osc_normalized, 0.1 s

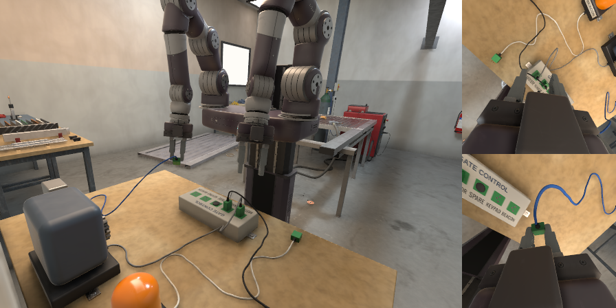R 305 -142 182, 16 3 -99, 70 -71 8, 25. L 308 173 218, 28 12 -95, 63 -77 9, 48. Base. Camera 786 470 436, -76 -58 -30, -62 79 3

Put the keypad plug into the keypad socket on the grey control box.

[0.004, 0.092, -0.024, 0.058, -0.033, 0.087, 1.00, -0.020, 0.065, -0.024, -0.036, 0.029, -0.049, -0.01, 0.000, 0.000, 0.000]
